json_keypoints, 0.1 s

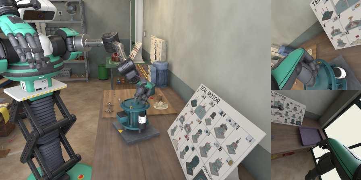R 459 -213 425, 0 0 -100, 100 0 0, 96, tips 15 -12 123, 21 106 124, 4 106 125, -13 107 122, -28 104 102. L 587 210 174, -16 7 -98, -32 -95 -1, 0, tips 21 -44 80, 17 -49 125, 6 -44 74, -10 -40 67, -22 -39 60. Base. Camera 1042 -466 539, -56 75 -35, 80 60 0
{"right": {"points": [459.2, -212.7, 544.9, 401.2, -212.6, 424.9, 517.2, -212.8, 424.9], "thumb": [15.0, -12.0, 123.1], "index": [21.1, 105.7, 124.2], "middle": [4.0, 106.4, 125.3], "ring": [-12.5, 106.7, 121.6], "little": [-28.1, 104.4, 102.2]}, "left": {"points": [606.3, 201.5, 291.8, 583.4, 200.0, 173.6, 589.9, 219.0, 173.8], "thumb": [21.2, -43.8, 80.5], "index": [16.9, -49.2, 124.9], "middle": [5.8, -43.7, 74.1], "ring": [-10.3, -39.9, 66.5], "little": [-22.2, -38.6, 59.6]}, "base": [0.0, 0.0, 0.000]}

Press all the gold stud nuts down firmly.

{"right": {"points": [461.5, -212.3, 544.1, 403.2, -212.2, 424.2, 519.2, -212.4, 424.0], "ring": [-12.6, 106.7, 121.6]}, "left": {"points": [608.3, 201.9, 290.6, 584.9, 200.4, 172.5, 591.3, 219.4, 172.7], "thumb": [21.5, -44.4, 80.1], "index": [16.6, -48.1, 124.5], "middle": [5.8, -43.6, 74.1], "ring": [-10.4, -40.2, 66.7], "little": [-22.1, -38.6, 59.5]}, "base": [1.1, -0.3, -0.001]}
